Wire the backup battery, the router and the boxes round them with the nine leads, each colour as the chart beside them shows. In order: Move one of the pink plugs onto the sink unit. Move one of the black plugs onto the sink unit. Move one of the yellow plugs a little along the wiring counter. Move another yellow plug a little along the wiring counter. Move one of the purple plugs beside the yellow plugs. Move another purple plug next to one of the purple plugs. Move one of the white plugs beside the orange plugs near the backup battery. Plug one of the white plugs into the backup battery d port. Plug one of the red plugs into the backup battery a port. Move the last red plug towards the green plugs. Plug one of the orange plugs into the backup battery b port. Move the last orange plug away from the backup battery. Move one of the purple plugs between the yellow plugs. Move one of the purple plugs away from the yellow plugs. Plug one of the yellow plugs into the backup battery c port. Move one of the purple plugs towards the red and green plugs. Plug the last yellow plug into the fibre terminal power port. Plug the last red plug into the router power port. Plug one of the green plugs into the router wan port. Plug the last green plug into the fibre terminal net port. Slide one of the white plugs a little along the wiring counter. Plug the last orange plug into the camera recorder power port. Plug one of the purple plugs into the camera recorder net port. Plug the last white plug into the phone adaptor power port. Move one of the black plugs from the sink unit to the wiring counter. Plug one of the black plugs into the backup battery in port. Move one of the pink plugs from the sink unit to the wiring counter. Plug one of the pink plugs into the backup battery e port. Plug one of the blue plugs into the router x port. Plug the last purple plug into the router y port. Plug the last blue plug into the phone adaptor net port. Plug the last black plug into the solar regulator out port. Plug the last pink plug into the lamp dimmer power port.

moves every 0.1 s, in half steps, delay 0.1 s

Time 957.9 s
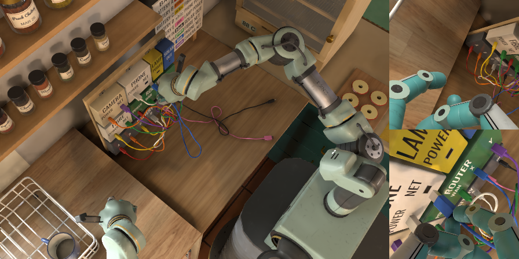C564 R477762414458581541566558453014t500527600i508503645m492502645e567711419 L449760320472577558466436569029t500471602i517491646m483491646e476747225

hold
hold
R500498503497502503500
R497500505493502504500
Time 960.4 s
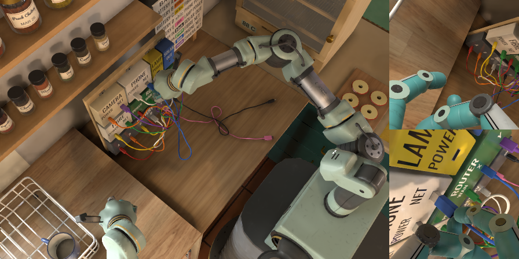C564 R474763416456582536564557449014t500528600i507505645m493505645e566714420 L449760320472577558466436569029t500471602i517491646m483491646e476747225

hold
hold
R500496503
R498494504
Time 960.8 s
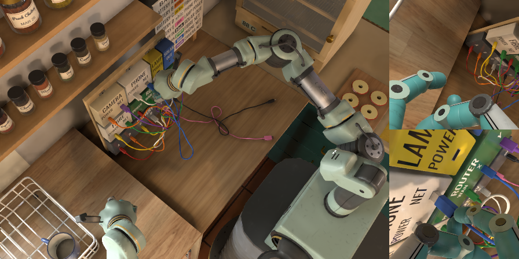C564 R474763416456582536564557449014t500528600i507505645m493505645e566714420 L449760320472577558466436569029t500471602i517491646m483491646e476747225

R495490507
R491490511
R486490514
R484492516
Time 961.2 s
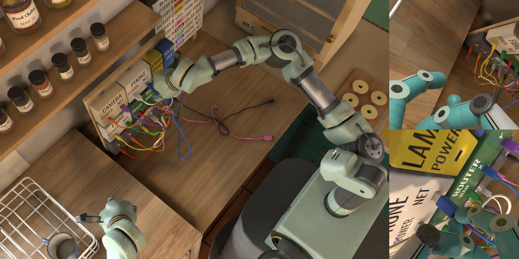C564 R473762417456582536564557449015t500528600i507506645m493506645e565715419 L449759320472577558466436569029t500471602i517491646m483491646e476747225

R484490518
R481492521i491492494m509494495
R480492522
R479494525t500500501i491489494m510491494
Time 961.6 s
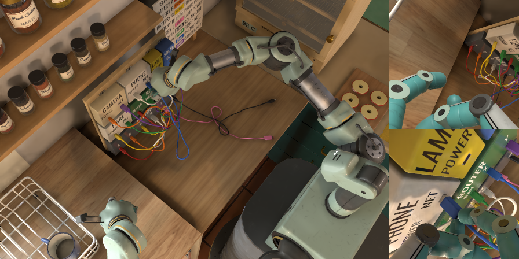C564 R471761418456583535565556449020t500528600i508511646m492510647e563715418 L449759320472576558466436569029t500471602i517491646m483491646e476747225

R481496524t500501502i490490494m509492494
R484498521m509491494
R485500520
hold
